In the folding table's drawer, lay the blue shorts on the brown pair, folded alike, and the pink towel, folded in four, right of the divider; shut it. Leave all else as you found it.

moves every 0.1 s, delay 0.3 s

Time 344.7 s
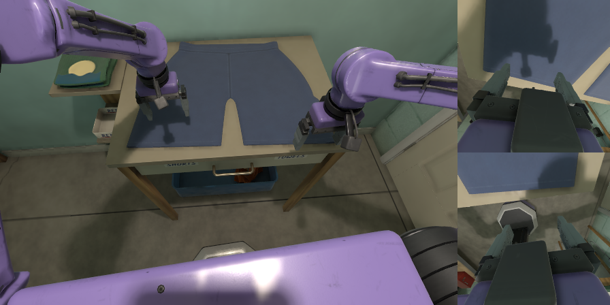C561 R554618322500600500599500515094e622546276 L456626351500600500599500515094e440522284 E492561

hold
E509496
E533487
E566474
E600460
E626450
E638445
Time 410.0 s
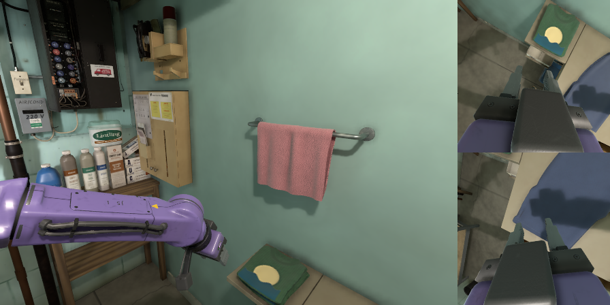C515 R547615309494589544597516482047e621578240 L491602369525582552591500458047e416530290 E525515

B484499531
R502501501 L503501501 B492499516
R503501501 B497499508
L504501502 B500499509
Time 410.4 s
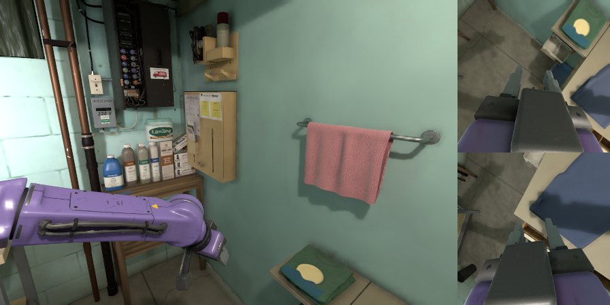C515 R547615309494589544597515482047e621578241 L491602369525582552591500458047e416530290 E525515

B501499519
L499499500 B501499530
B500499540
R498500500 L497500500 B499500548
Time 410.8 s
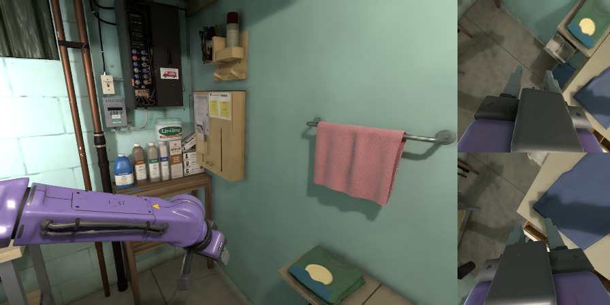C515 R547615309494589544597516482047e620578239 L491602369524582552591500458047e416530290 E525515

R499500500 B500500556
B500500562
B500499569
R499500501 L499500500 B500499574
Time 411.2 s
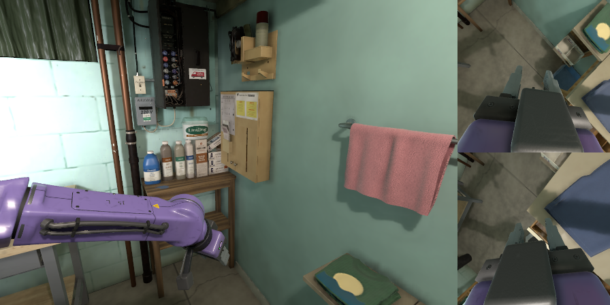C515 R547615309494589544597516482047e620578240 L491602369524582552591500458047e416530290 E525515

B501499578
B501499581
B500499584
B500499586
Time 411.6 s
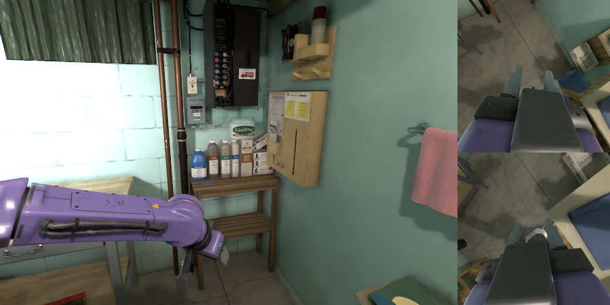C515 R546615309494589544597516482047e620578240 L491602369524582552591500458047e416530290 E525515

L499499499 B500499585
B501499583
B501499581
B501499577
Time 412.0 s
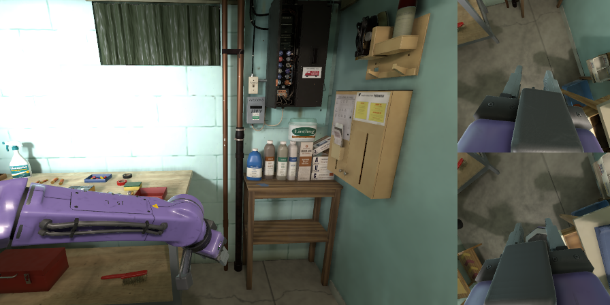C515 R546615309494589544597516482047e620578240 L491602369524582552591500458047e416530290 E525515

B500499573
B500499567
L500500499 B501499560
B501499552
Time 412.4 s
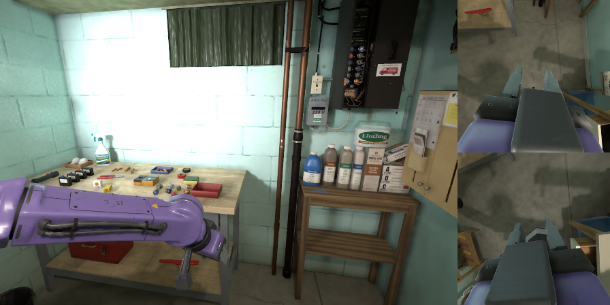C515 R546615309494590544597516482047e620578240 L491602369524582552591500458047e416530289 E525515

L502500500 B501499544
L502500500 B501499536
R501500499 B501499526
B500499517
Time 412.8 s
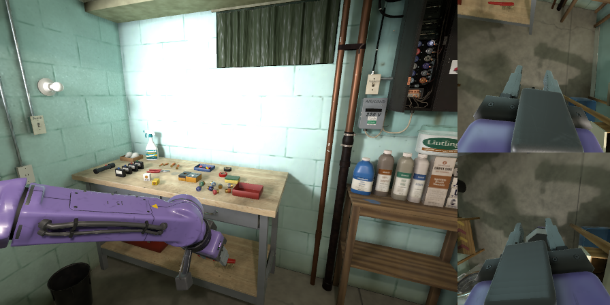C515 R546615309494590544597516482047e620578240 L491602369524582552591500458047e416530290 E525515

R502500499 L502500500 B501499507
B506499500
B514499499
B525499503
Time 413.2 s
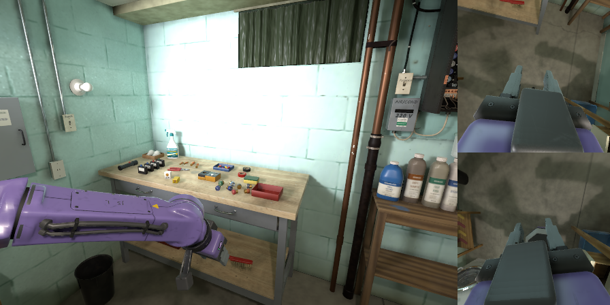C515 R547615309494589544597516482047e620578240 L491602369525582552591500458047e416530290 E525515

R501501503500500500500 B535500508
B544500510
B552501510
B559501510
